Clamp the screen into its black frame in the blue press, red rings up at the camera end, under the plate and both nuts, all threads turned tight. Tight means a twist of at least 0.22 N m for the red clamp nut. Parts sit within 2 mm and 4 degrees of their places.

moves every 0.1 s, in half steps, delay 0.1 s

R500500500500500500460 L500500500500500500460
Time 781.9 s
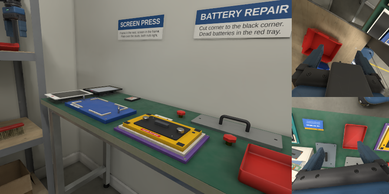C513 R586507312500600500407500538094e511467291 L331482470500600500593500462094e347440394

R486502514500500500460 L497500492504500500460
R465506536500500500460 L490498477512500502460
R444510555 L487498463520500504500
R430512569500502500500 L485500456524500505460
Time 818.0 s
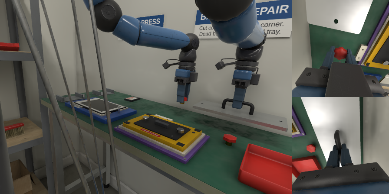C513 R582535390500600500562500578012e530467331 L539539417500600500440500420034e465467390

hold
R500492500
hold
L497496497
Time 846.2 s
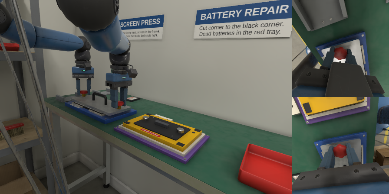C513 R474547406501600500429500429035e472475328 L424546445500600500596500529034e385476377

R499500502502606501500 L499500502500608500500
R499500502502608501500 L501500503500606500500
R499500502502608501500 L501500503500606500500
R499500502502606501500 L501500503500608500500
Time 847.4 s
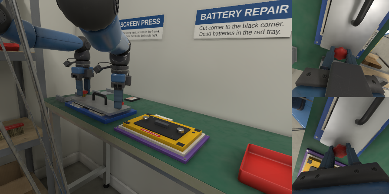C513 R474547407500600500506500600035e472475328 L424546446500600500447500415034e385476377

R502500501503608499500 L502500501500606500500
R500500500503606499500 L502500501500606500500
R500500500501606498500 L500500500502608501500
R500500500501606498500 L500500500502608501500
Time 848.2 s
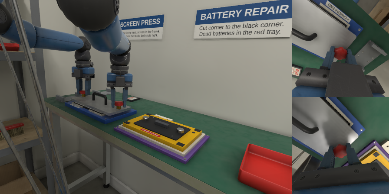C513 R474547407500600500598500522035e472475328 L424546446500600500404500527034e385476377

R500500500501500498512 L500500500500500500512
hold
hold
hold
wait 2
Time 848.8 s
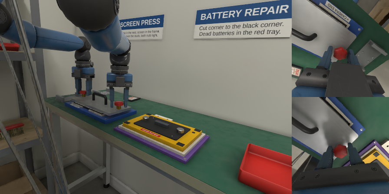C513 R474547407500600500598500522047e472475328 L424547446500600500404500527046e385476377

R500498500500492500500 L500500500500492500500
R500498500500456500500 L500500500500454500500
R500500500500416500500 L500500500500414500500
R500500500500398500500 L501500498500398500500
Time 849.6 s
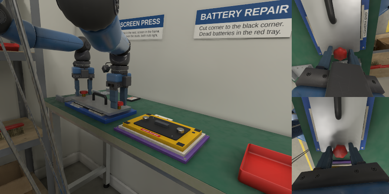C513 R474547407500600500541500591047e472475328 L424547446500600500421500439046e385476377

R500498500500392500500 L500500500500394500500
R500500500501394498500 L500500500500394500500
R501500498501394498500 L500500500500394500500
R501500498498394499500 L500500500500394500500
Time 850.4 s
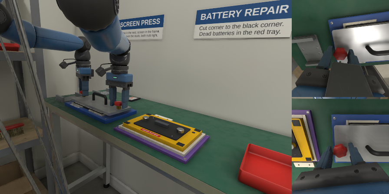C513 R474547407500600500407500537047e472475328 L424546446500600500564500423046e385476377

R500498500500392500500 L500500500500392500500
R500500500501394498500 L500500500500394500500
R500500500501394498500 L500500500500394500500
R498500499500394500500 L500498500500394500500
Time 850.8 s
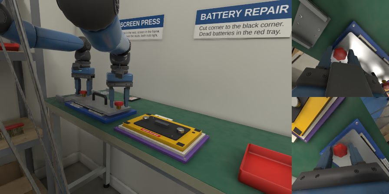C513 R474547407500600501409500458047e472475328 L424547446499600500600501493046e385476377

R500500500498394499500 L500498500501394498500
R500500500498394499500 L500500500501394498500
R500498500500394500500 L499500497500394500500
R501498498500394500500 L500500500500394500500
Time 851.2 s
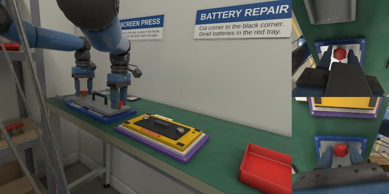C513 R474547407500600500467500406047e472475328 L424547446500600500574500567046e385476377

R501500498500392500500 L500500500500392500500
R500500500500394500500 L500500500500394500500
R500500500500402500500 L500500500500402500500
R500500500501438498500 L500498500500438500500
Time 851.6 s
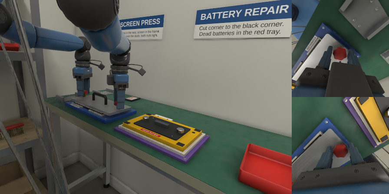C513 R474547407500600500545500411047e472475328 L424547446500600500503500600046e385476377

R500500500500478500500 L500498500500478500500
hold
hold
R500500500500500500460 L500500500500500500460
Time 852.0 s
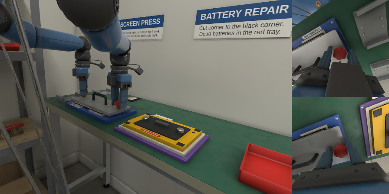C513 R474547407500600500568500427047e472475328 L424546446500600500475500597046e385476377

R500498500500500500460 L500500500500500500460
R500498500500500500460 L500500500500500500460
hold
R498500499500500500460 L499500502502500501465
hold
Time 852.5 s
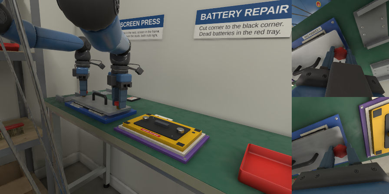C513 R474547407500600500568500427035e472475328 L424547446500600500475500597035e385476377

R498500499500508500500 L500500500500508500500
R498500499502546501500 L500500500502544501500
R498500499502584501500 L500500500502584501500
R497500501500602500500 L499500502500604500500
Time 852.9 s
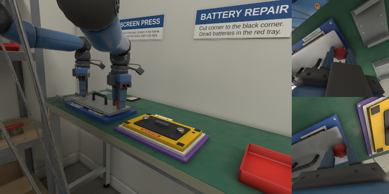C513 R474547407500600500557500418035e472475328 L424547446500600500489500599034e385476377

R497500501500608500500 L499500502500608500500
R497500501502608501500 L499500502500606500500
R497500501500608500500 L499500502500606500500
R497500501500608500500 L499500502500606500500
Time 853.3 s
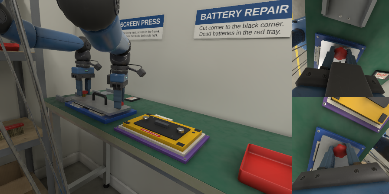C513 R474547407500600500482500402035e472475328 L424547446499600500563501578034e385476377

R497500501502608501500 L499500502500606500500
R499500502502608501500 L499500502500606500500
R499500502500608500500 L499500502500608500500
R499500502500608500500 L499500502500608500500
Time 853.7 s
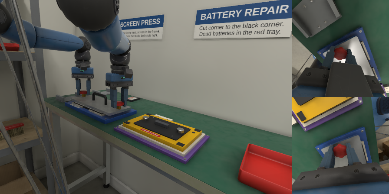C513 R474547406500600500417500445035e472475328 L424547446500600500600500509034e385476377

R499500502500606500500 L499500502500606500500
R499500502500606500500 L501500503500606500500
R499500502500606500500 L501500503500606500500
R499500502500606500500 L501500503500606500500
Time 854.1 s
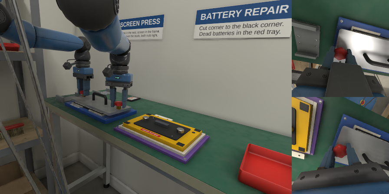C513 R474547406500600500403500522035e472475328 L424547446500600500575500434034e385476377

R499500502500608500500 L501500503499608502500
R499500502500608500500 L501500503499608502500
R501500503500606500500 L502500501500606500500
R501500503500606500500 L502500501500606500500
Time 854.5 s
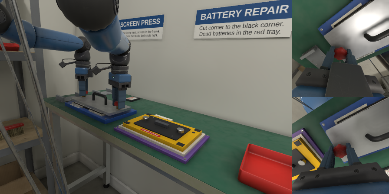C513 R474547407500600500449500586035e472475328 L424547446500600500504500400034e385476377

R501500503500606500500 L500500500499608502500
R501500503500606500500 L500500500499606502500
R502500501500606500500 L500500500499606502500
R502500501500608500500 L500500500499606502500
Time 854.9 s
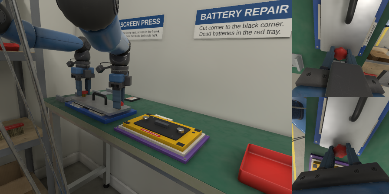C513 R474547407500600500526500597035e472475328 L424547446500600500431500428034e385476377

R500500500500608500500 L500500500499606502500
R500500500500606500500 L500500500499608502500
R500500500500598500500 L500500500499600502500
R500500500500562500500 L500500500500562500500
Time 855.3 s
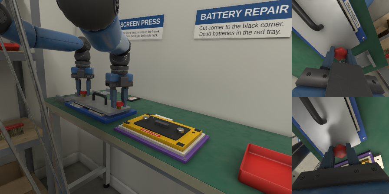C513 R474547407500600500588500548035e472475328 L424547446500600500400500500034e385476377

R500500500500522500500 L500500500500522500500
hold
hold
R500500500500500500512 L500500500502500501512
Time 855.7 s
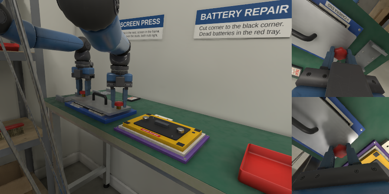C513 R474547407500600500598500522035e472475328 L424547446500600500404500527034e385476377

hold
hold
hold
hold
hold
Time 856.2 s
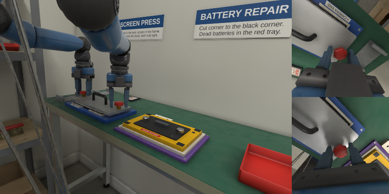C513 R474547407500600500598500522047e472475328 L424547446500600500404500527046e385476377

R500500500500492500500 L500498500500492500500
R500500500500456500500 L500498500500454500500
R500500500500416500500 L500500500500416500500
R500500500501398498500 L500500500500398500500
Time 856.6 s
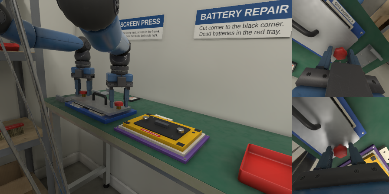C513 R474547407500600500590500544047e472475328 L424547446500600501400500504046e385476377

R500498500500394500500 L500500500500394500500
R500498500500394500500 L500500500500394500500
R500500500500394500500 L500500500500394500500
R499500497500394500500 L500500500500394500500
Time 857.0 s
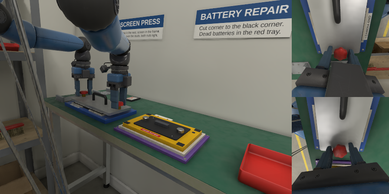C513 R474547407500600500531500595047e472475328 L424547446500600500427500431046e385476377

R500500500500392500500 L500500500500392500500
R500500500500392500500 L500498500500392500500
R500500500500394500500 L500498500500394500500
R500500500500394500500 L500500500500394500500
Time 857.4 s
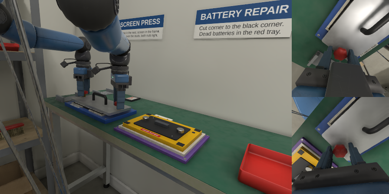C513 R474547407500600500453500588047e472475328 L424547446499600500500500400046e385476377

R500500500501394498500 L498500499500394500500
R500498500501394498500 L500500500500394500500
R500498500498394499500 L500500500501394498500
R500500500498392499500 L500500500501392498500
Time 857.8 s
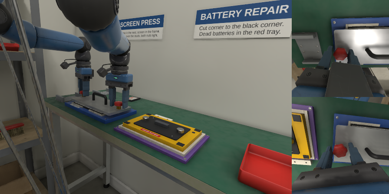C513 R474547407500600501404500527047e472475327 L424547446500600500571500430046e385476378

R500500500500394500500 L499500497500394500500
R501500498500394500500 L501498498500394500500
R500500500500394500500 L500498500500394500500
R500500500501394498500 L500500500500394500500
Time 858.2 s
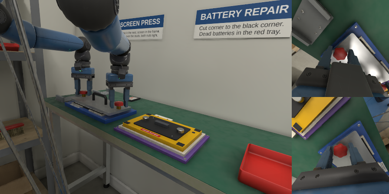C513 R474547407500600500414500450047e472475328 L424547446500600500600500503046e385476377

R500498500501394498500 L500500500500394500500
R498498499500392500500 L500500500500394500500
R500500500498392499500 L500500500500392500500
R500500500500394500500 L500500500500392500500
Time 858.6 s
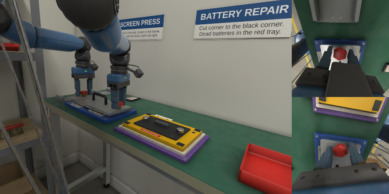C513 R474547407500600500477500403047e472475328 L424547446500600500567500574046e385476377

R500500500500394500500 L500498500500394500500
R500500500501394498500 L500498500500394500500
R500500500501402498500 L500500500502402501500
R500498500500438500500 L500500500502438501500
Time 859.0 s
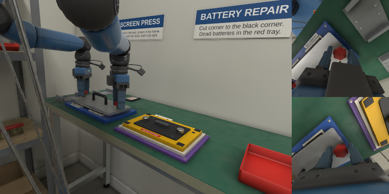C513 R474547407501600501554500416047e472475328 L424547446500600500493500600046e385476378

hold
R500500500
hold
R500500500500500500460 L500500500500500500460
R500500500500500500460 L500500500500500500460
